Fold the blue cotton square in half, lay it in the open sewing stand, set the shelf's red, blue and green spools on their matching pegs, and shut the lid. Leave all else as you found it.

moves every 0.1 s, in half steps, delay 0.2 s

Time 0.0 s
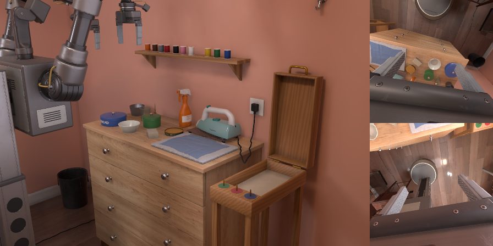C518 R441539647500600500572500431110e422483586 L387548697500600500428500569110e315480696

hold
R500494500 L500494500
R500480500e498482501 L500480500e500482500
R500464500e500464500 L500464500e500464500
R497450499e496452502 L499450498e499454498
R499448498e491452505 L497448499e499454494
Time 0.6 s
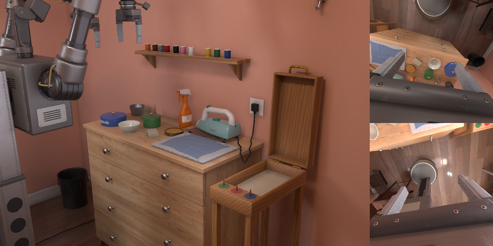C518 R442538647500600500572500431110e422481586 L388546698500600500428500569110e315479695

R500450500e493454504 L498450501e500456496
R500456500e500456500 L500456500e500456500
R500468500e514462492 L500468500e502458508
R501484502e516476491 Le501472511
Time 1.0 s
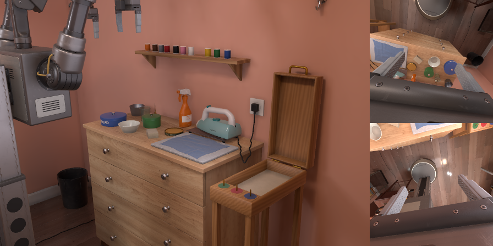C518 R441526646500600500572500431110e420471587 L387535697500600500427500569110e315470694

hold
hold
hold
L500498500
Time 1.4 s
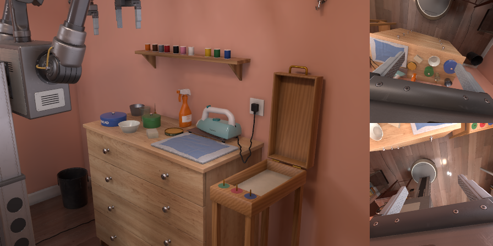C518 R442523647500600500572500431110e423466586 L387532697499600500427500569110e315464696

hold
B503500496
B513500485
B526499469
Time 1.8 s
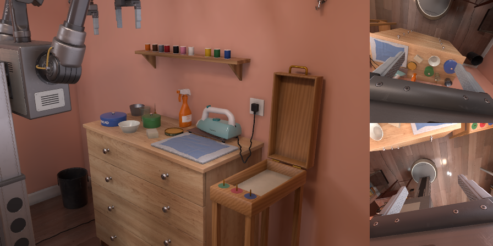C518 R441523647500600500572500431110e422466586 L387532697500600500428500569110e315464696

R509504504 B539498454
B548498443
R516506505 L516504505 B555497436
B557497432
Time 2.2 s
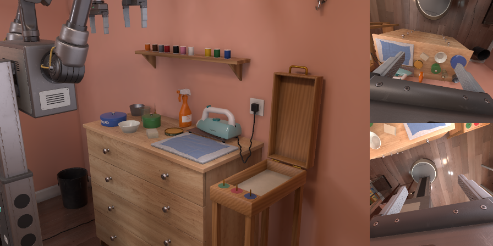C518 R452523643501600500564500423110e427466585 L404531699500600500436500576110e329464704

B556497433
B552497438
R494498494 B543498449
B534498461
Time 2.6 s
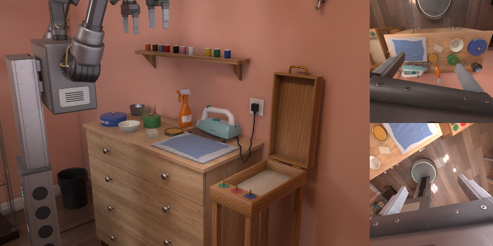C518 R475524634500600500547500412110e437466582 L439532699499600500452500588110e365464718

B520499477
R489496501
L485496501
hold
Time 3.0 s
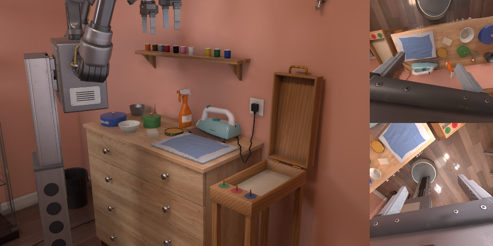C518 R486524627499600500538500408110e442466579 L457532696499600500461499592110e388464723

hold
hold
hold
hold
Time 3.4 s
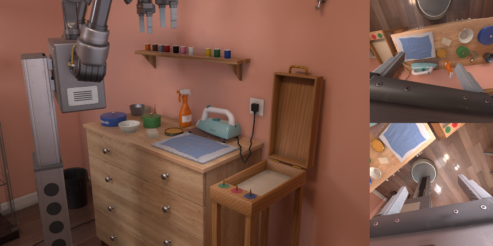C518 R483523628500600500538500408110e442466579 L454531696500600500461500592110e388464724

hold
R494496501
hold
R500500500
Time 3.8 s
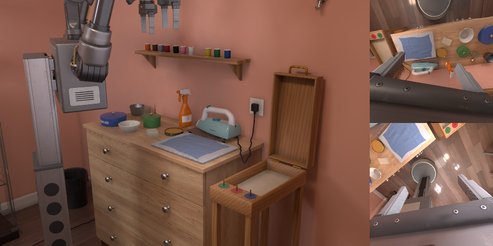C518 R484523628500600500538500408110e442466579 L455532696499600500461500592110e388464724

R506518503501496502500 L506514499500496500500
R512540509503488501500e531516477 L512534496498488501500
R517572516504476503500e554528466 L516562496496478502500
R523598522504466503500e575540466 L520588496496466502500
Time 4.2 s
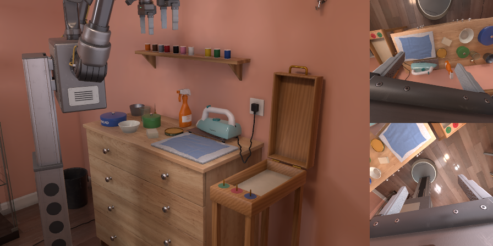C518 R484525628500600501540501409110e443467579 L455533696500600500459500591110e388464724

R528618526504456503500e593552475 L522606499496456502500
R529628528504448503460e600562487 L525618500496448502460
R528630526504440503460e596564501 L524624498498442501460
R526628523503436501460e587562514 L523626497499440503460
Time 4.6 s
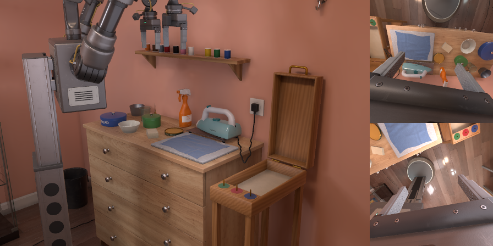C518 R489546633497600502563503422110e457474573 L459552695499600498437501578110e400470732

R522624520502434499460e585566523 L522626495499438503460
R522622520501434497460 L523630492501436502460
R524622519501434497463 L525630491503434501460
R525624521499432498500 L527632490503434501461
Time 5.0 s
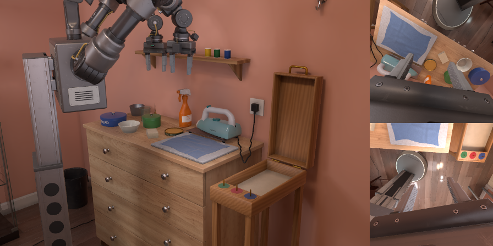C518 R494572638496600501590504458059e476487576 L464578695498600497410499544070e418482738

R525624521501432497500 L527628490503434501500e576586489
R527624522500432496500e558578544 L523626492503432501500e570588483
R527626522502432495500 L517622493504432498500
R527628524503434496500e555598543 L513618495504432498500
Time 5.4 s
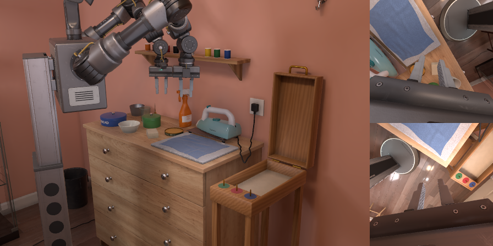C518 R499598642497600499600503505029e489500585 L469606692497600498400497498029e436499737

R528626526501438497500e549602540 L507608501504436498500
R528626526501442497500e539598543 L498598505502440499500
R523614522501454497500e530592534 L493584508501452497500
R517598516501466497500e523586522 L490572510501464497500
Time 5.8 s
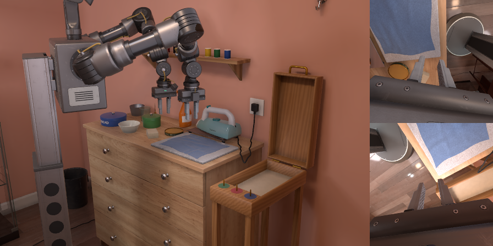C518 R505624647499600499587501548029e500520594 L471629692498600500412498453029e447518734

R510574510501478497500 L490556507501478497500
R506552503 L495542503501488497500
R503528501502496499500 L497524499
R500510500
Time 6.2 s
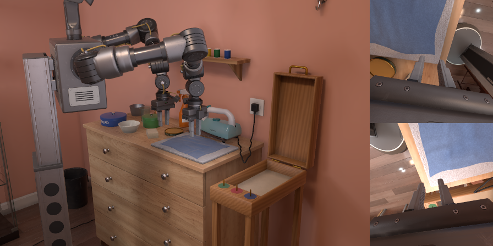C518 R508643650500600499575501567029e505537600 L470643694500600500425500434029e452531736

hold
L498500501
hold
hold
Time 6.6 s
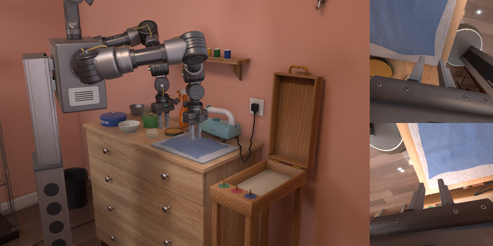C518 R508645650500600500574500567029e506540600 L470645693500600500426500433029e452534736

R504526498 L498524501
R504552498500502500500 L496550502e509548504
R503574496e506568503 L496572502e511576508
R505580497e505576502 L497580504e508590514
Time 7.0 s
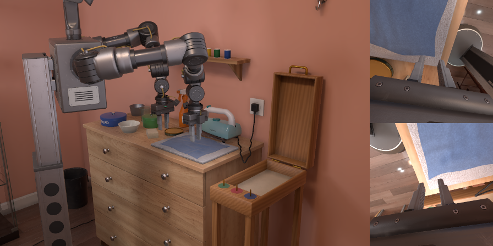C518 R508649650500600500574500567029e506541600 L469649694500600500426500433029e453535736

R504570498e504566503 L497572504e503586514
R500550500e500550500 L498552501500500500500e501564511
R498534501e499542498 L498534501e501544506
R497524499e498532496 L498524501e500528504
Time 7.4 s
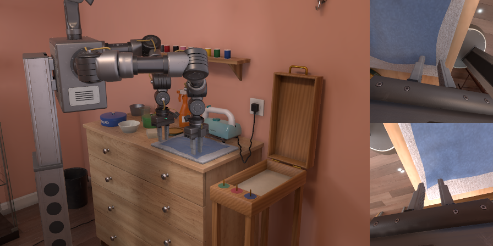C518 R509663649499600500574501567029e507555601 L469663694500600500426500433029e454552738

R499512498e499518498 Le501516502
R499508498e500510500 L500506500
hold
R499506498498500501500
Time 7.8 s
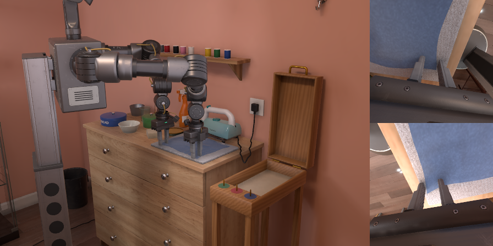C518 R509667650500600500575499567029e507561600 L469667694500600500426500433029e454558739

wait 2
R499506498498500501490 L500506500498502501490
R499506498498500501490 L500506500498502501490
R500506500499500503490 L500506500500500500490
R499506498499500503490 L499506498501500502490
